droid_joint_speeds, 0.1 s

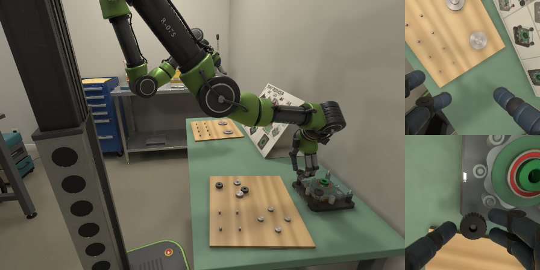R joints 11 27 54 39 -86 80, 615 -251 73, 0 -1 -100, -9 -100 1, 33, tips 0 -26 146, 12 25 147, -12 25 146. L joints 17 5 124 37 -97 127, 512 280 307, 18 3 -98, 66 -75 10, 57, tips 0 31 145, 12 -57 147, -12 -29 147. Torso joints 825. Base. Camera 74 -748 515, 30 86 -41, 94 -34 -3

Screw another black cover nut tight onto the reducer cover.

[0.00, -0.01, 0.05, 0.00, -0.03, 0.02, 0.73, 0.000, 0.000, 0.000, 0.000, 0.000, 0.000, 0.000, 0.000, 0.000, 0.00, 0.00, 0.00, 0.00, 0.00, 0.00, 0.55, 0.000, 0.000, 0.000, 0.000, 0.000, 0.000, 0.000, 0.000, 0.000, 0.000, 0.000, 0.000, 0.00]
